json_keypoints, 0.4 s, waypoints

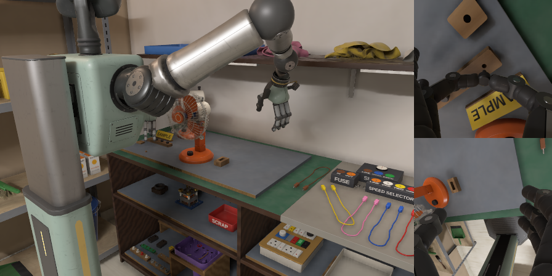R 558 -313 1068, 23 36 -90, -23 -88 -41, 96, tips 0 -58 144, 23 56 146, 0 56 147, -23 56 146. L 623 462 835, 0 1 -100, 71 71 1, 10, tips 0 16 128, 23 -83 143, 0 -12 130, -23 -82 144. Base. Camera -454 -889 1369, 72 62 -31, 65 -76 -2
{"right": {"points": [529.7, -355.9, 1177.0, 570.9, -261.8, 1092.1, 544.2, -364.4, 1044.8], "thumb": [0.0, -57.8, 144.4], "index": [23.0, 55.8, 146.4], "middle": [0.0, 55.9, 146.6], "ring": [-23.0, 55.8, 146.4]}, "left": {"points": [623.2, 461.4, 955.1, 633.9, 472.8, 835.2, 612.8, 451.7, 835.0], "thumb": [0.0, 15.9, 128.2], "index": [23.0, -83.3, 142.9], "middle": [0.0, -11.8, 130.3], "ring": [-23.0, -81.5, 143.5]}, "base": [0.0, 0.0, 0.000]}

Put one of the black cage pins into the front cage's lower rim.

{"right": {"points": [453.9, -388.0, 1185.1, 472.7, -318.6, 1072.7, 464.6, -434.3, 1060.4], "thumb": [0.0, -58.6, 144.3], "index": [23.0, 56.1, 146.4], "middle": [0.0, 56.6, 146.5], "ring": [-23.0, 56.1, 146.4]}, "left": {"points": [602.8, 433.6, 1001.5, 613.3, 439.9, 881.7, 596.8, 428.6, 881.3], "thumb": [0.0, 2.2, 119.2], "index": [23.0, -77.6, 145.4], "middle": [0.0, 10.7, 114.2], "ring": [-23.0, -77.8, 144.7]}}
